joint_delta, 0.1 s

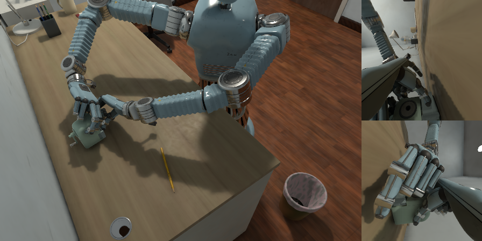R joints -49 94 43 100 18 32 21, 553 -426 829, 73 -20 -65, 45 86 24, 64, tips 15 44 128, 26 124 128, 6 124 128, -10 64 57, -22 62 51. L joints 108 5 -88 65 -17 18 44, 474 -423 781, 54 -61 -58, 71 70 -8, 47, tips 16 -40 127, 16 -138 127, 7 -69 82, -9 -63 72, -21 -61 63. Torso joints 175. Camera 1003 56 1487, -62 -18 -77, -21 98 -6

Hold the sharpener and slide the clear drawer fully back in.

R499500500501499500501485t502517500i499485498m501485497r500500500l501500500 L499484507463500521494500t500500500i500500500r500500500l501500500
